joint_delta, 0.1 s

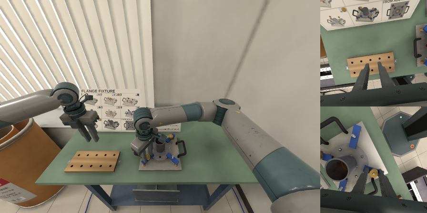R joints 82 8 -89 114 -97 93 51, 441 67 213, 0 0 -100, -81 58 0, 35. L joints 84 64 -76 124 93 -99 60, 485 342 296, 0 0 -100, 0 -100 0, 29. Torso joints 702. Base. Head 0 35. Camera 143 2 743, 81 0 -58, 0 -100 0

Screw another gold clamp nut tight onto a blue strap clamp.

R527504522508536514449500 B500500500
